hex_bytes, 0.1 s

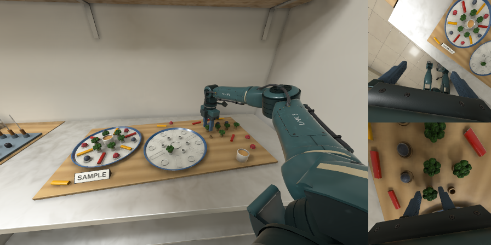R 138 384 600, 1 100 0, 45 -1 -89, 43. L -443 60 195, 0 100 0, 85 0 53, 110. Base. Head -32 31. Camera 428, 0 51 86, 100 0 0

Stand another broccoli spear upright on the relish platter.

8008008007FD80A801A4C800800800800800800000800800800800800
